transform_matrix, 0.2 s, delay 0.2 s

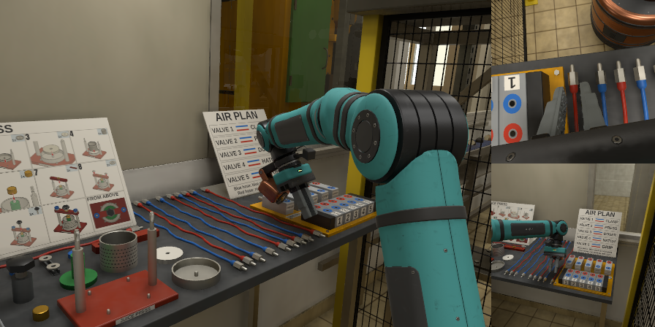R 574 -482 58, -54 1 -84, 2 100 0, 19. Base. Camera 99 385 402, 61 -76 -22, -78 -63 4
matrix: -0.840 0.024 -0.542 0.574 0.020 1.000 0.014 -0.482 0.542 0.001 -0.841 0.058; gripper: 0.019
base: 0.000 0.000 0.000

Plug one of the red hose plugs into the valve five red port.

matrix: -0.840 0.111 -0.532 0.581 0.093 0.994 0.061 -0.481 0.535 0.002 -0.845 0.042
